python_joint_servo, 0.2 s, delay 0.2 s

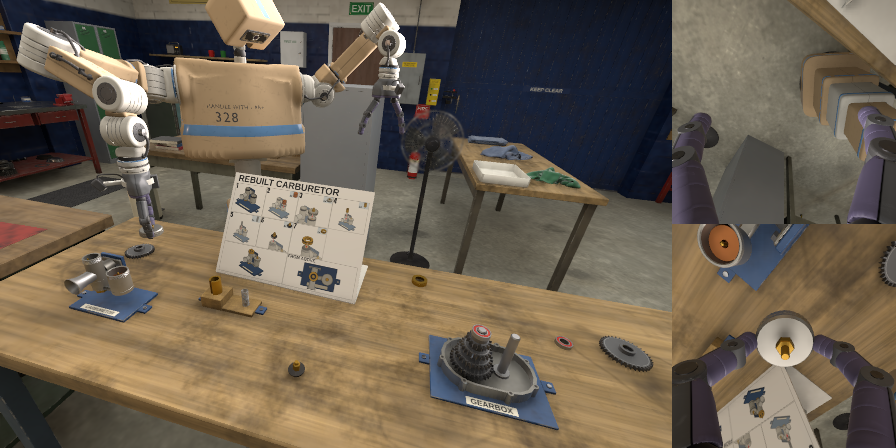R joints 109 35 -123 99 -65 12 -32, 404 -288 173, -1 1 -100, -100 -8 0, 46, tips 0 -31 146, 0 32 147. L joints -18 139 32 109 -76 44 -133, 326 391 392, 0 0 -100, 0 -100 0, 126, tips 0 75 146, 0 -74 147. Torso joints 611. Base. Camera 1206 -118 544, -83 35 -44, 36 93 5
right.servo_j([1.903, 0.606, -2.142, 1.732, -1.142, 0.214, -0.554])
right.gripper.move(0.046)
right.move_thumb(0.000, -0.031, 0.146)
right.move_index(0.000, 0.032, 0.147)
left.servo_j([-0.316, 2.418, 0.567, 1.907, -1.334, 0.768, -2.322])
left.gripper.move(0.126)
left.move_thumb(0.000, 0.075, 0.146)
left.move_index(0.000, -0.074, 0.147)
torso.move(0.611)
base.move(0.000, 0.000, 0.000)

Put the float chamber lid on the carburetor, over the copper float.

right.servo_j([1.866, 0.545, -2.226, 1.277, -1.151, 0.382, -1.214])
right.gripper.move(0.031)
right.move_thumb(0.000, -0.015, 0.142)
right.move_index(0.000, 0.006, 0.139)
left.servo_j([-0.316, 2.418, 0.567, 1.908, -1.334, 0.768, -2.322])
